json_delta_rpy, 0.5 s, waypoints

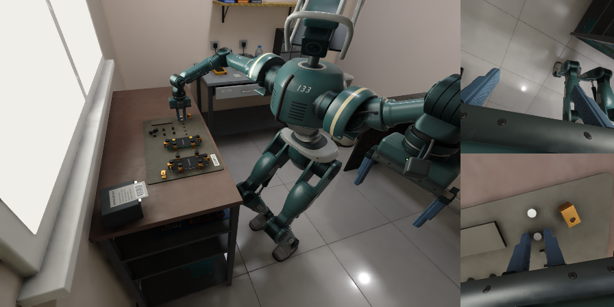R 358 -519 26, 0 0 -100, -97 24 0, 21. L 305 464 319, 0 0 -100, 0 -100 0, 110. Base. Camera 736 529 649, -44 -64 -62, -84 54 4

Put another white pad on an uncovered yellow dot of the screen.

{"right": {"position": {"x": 0.1, "y": -0.1, "z": -0.7}, "grip": 0.08}, "left": {"position": {"x": 0.0, "y": 0.0, "z": -0.2}}, "base": {"forward": -0.1, "left": -0.1, "turn_left": 0.0}}
